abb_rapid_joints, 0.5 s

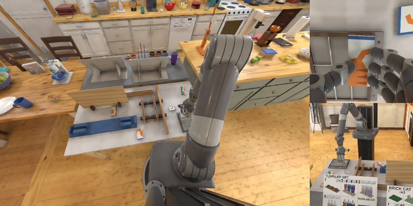R joints 8 34 -7 127 7 22 -41, 464 -103 91, 1 0 -100, 99 16 1, 24, tips 0 -24 175, 30 23 178, 0 23 178, -30 23 178. Torso joints 782. Base. Camera 11 159 900, 56 2 -83, 3 -100 0
MoveAbsJ [7.7,34.3,-7.4,126.8,7.5,22.3,-40.9], vmax, fine, tool0;
g_MoveTo 23.8;
Set_thumb [0.0,-23.8,175.3];
Set_index [30.3,23.3,178.0];
Set_middle [0.0,23.3,178.0];
Set_ring [-30.3,23.4,178.0];
Set_torso [782.4];
Set_base [0.0,0.0,0.0];

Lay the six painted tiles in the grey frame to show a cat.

MoveAbsJ [15.0,34.5,-4.7,133.0,8.6,14.9,-45.2], vmax, fine, tool0;
g_MoveTo 9.0;
Set_thumb [0.0,-14.2,172.2];
Set_index [30.3,18.2,176.6];
Set_middle [0.0,18.2,176.6];
Set_ring [-30.3,18.3,176.5];
Set_base [0.1,0.0,0.0];
